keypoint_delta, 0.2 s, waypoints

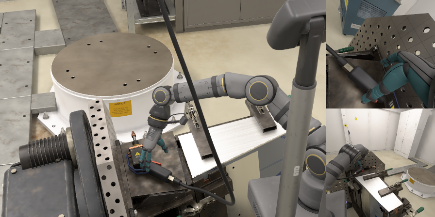R -61 1184 1332, 14 99 4, -66 13 -74, 81, tips 13 -10 103, 18 89 104, 4 89 105. Camera 2075, -2 59 81, 100 3 0

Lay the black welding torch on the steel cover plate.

R500520500493502490507498510t499514501i500492501m500491500
